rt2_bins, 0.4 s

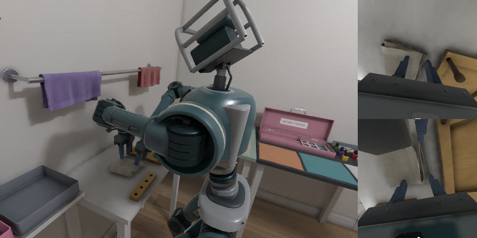R 366 -73 45, 21 12 -97, 0 -99 -12, 55. L 460 -73 47, -11 10 -99, 0 -100 -10, 42. Base. Camera -58 582 586, 32 -88 -36, -92 -38 10

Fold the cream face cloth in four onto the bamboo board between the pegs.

0 128 138 152 115 127 128 127 127 143 153 118 127 128 158 128 128 128
